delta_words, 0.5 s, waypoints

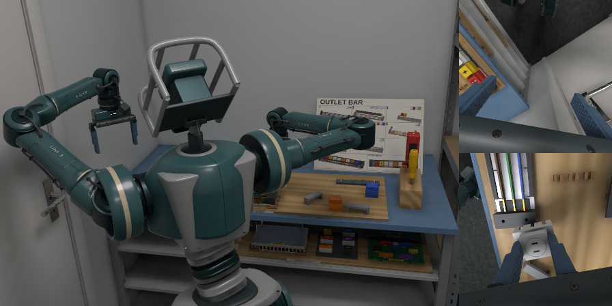R 136 724 1567, 0 100 0, 9 0 100, 37. L -383 521 1401, 0 100 0, -87 0 -49, 110. Base. Camera 836, -2 38 93, 100 6 0

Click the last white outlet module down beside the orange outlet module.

R left 150 down 7 away 5 cw 8 close 37 L right 0 B500500500
